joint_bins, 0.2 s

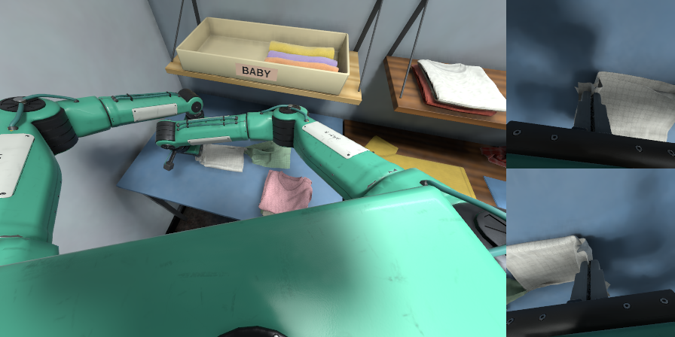R joints 69 -8 -93 72 53 -89 103, 578 153 84, 28 -14 -95, 37 93 -3, 2. L joints 84 22 -110 75 90 -66 -143, 668 117 73, 1 0 -100, -30 -95 0, 2. Torso joints 674. Base. Camera 122 -11 687, 49 -9 -87, -18 -98 0

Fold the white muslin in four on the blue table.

130 137 129 144 127 123 133 7 131 126 129 133 125 127 133 7 128 128 128 128
